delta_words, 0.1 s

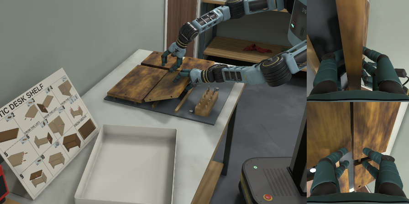R 80 776 1658, -43 88 18, -83 -47 31, 34, tips 18 -32 133, 19 19 131, -19 19 131, -19 -31 134. L 119 787 1501, -85 37 37, -34 -93 15, 9, tips 19 8 130, 19 -17 131, -19 -16 131, -19 9 130. Base. Camera 869, 0 52 86, 100 -1 0

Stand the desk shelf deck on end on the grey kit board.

R right 34 up 46 away 29 tipaway 2 ccw 9 tipright 3 close 11t500512499i500500500m500500500r500511498 L right 5 up 56 away 7 tipaway 6 ccw 2 tipleft 5 close 9t500468477i500548459m500547460r500457459 B500500500
